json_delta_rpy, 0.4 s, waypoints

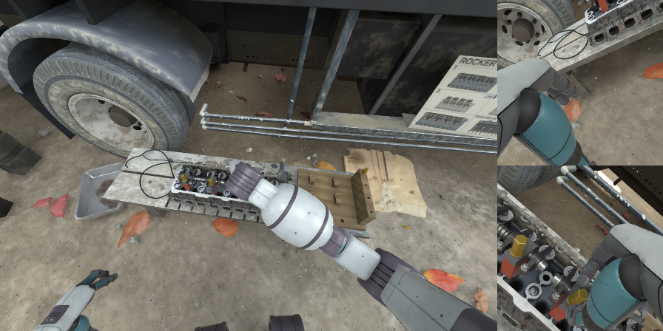R 634 -5 518, 0 0 -100, 100 -3 0, 16, tips 21 32 153, 23 84 154, 9 54 93. L 282 423 493, 0 0 -100, -100 0 0, 119, tips 21 13 152, 30 -130 154, 6 -130 154. Base. Head -6 55. Camera 257 -7 1188, 57 -6 -82, -10 -100 0

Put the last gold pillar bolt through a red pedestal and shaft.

{"right": {"position": {"x": -0.3, "y": -21.3, "z": 29.7}, "rotation": {"roll": -0.2, "pitch": -0.1, "yaw": -1.5}, "thumb": {"thumb_x": -0.3, "thumb_y": 0.0, "thumb_z": 0.0}, "index": {"index_x": -0.1, "index_y": -0.2, "index_z": 0.0}, "middle": {"middle_x": 0.0, "middle_y": 0.1, "middle_z": 0.2}}}
